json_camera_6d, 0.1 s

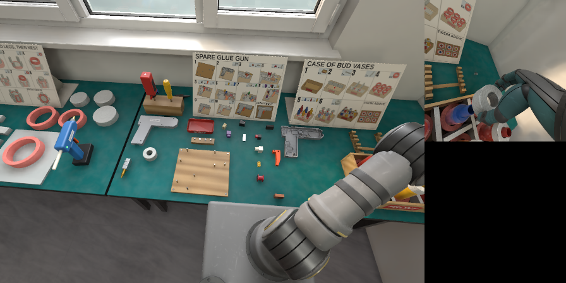R 720 2 618, 0 54 84, 85 -44 28, 52, tips 13 6 105, 18 70 106, 3 70 105. Base. Head 4 57. Camera 770, 0 -54 -84
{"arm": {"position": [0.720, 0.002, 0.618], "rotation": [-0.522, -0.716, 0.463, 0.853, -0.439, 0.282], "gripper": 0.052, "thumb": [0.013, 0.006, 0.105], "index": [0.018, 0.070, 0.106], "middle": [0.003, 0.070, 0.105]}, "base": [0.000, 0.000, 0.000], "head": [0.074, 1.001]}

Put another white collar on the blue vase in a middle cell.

{"arm": {"position": [0.719, 0.020, 0.641], "rotation": [-0.625, -0.655, 0.425, 0.781, -0.526, 0.337], "gripper": 0.037, "thumb": [0.014, 0.013, 0.105], "index": [0.018, 0.067, 0.106], "middle": [0.003, 0.067, 0.105]}, "base": [0.000, 0.000, 0.000], "head": [0.073, 1.001]}
